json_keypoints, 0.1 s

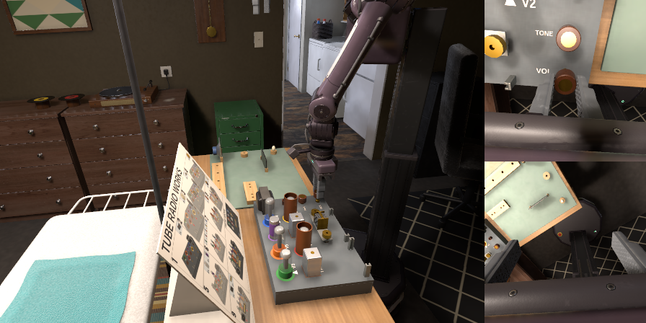R 436 88 574, 0 0 -100, 0 -100 0, 110. L 136 460 81, -1 0 -100, 47 -88 0, 25. Base. Camera 41 1250 595, 35 -81 -46, -93 -37 -5
{"right": {"points": [436.3, 88.3, 693.7, 436.0, 153.0, 573.6, 436.2, 23.0, 573.9]}, "left": {"points": [137.1, 460.4, 201.1, 146.7, 440.1, 81.2, 125.9, 479.5, 81.1]}, "base": [0.0, 0.0, 0.000]}

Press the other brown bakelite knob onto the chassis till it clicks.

{"left": {"points": [136.8, 460.4, 196.8, 140.6, 451.2, 76.8, 131.3, 468.8, 76.8]}, "base": [-0.1, -0.1, 0.000]}
